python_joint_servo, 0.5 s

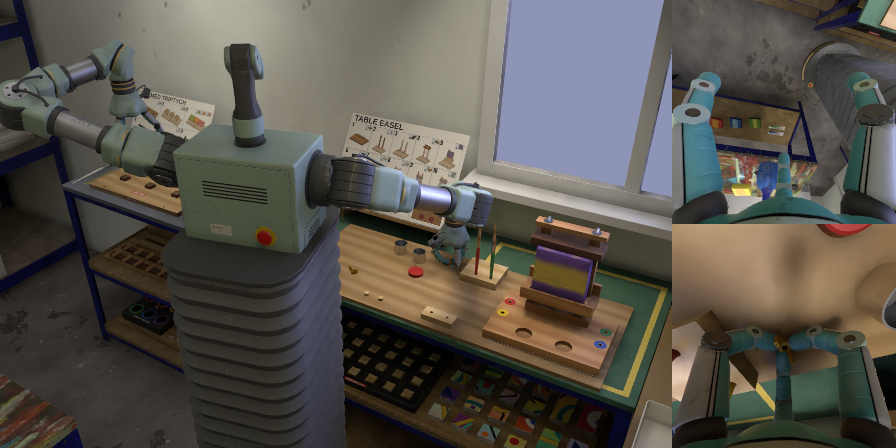R joints 58 42 -80 63 -129 81 153, 541 -368 11, 1 0 -100, 89 45 1, 10, tips 0 -14 132, 12 7 132, -10 5 132. L joints 37 114 -18 125 -102 118 -76, 243 460 441, 0 0 -100, 48 -88 0, 142, tips 0 82 147, 71 -41 147, -71 -41 147. Torso joints 463. Base. Camera -1136 -600 1131, 81 29 -50, 32 -95 -3
right.servo_j([1.008, 0.734, -1.399, 1.105, -2.259, 1.408, 2.663])
right.gripper.move(0.010)
right.move_thumb(0.000, -0.014, 0.132)
right.move_index(0.012, 0.007, 0.132)
right.move_middle(-0.010, 0.005, 0.132)
left.servo_j([0.651, 1.982, -0.312, 2.187, -1.777, 2.057, -1.320])
left.gripper.move(0.142)
left.move_thumb(0.000, 0.082, 0.147)
left.move_index(0.071, -0.041, 0.147)
left.move_middle(-0.071, -0.041, 0.147)
torso.move(0.463)
base.move(0.000, 0.000, 0.000)

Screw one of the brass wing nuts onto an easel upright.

right.servo_j([1.020, 0.747, -1.402, 1.131, -2.262, 1.425, 2.670])
right.gripper.move(0.000)
right.move_thumb(0.000, -0.010, 0.129)
right.move_index(0.005, 0.003, 0.128)
right.move_middle(-0.004, 0.003, 0.129)
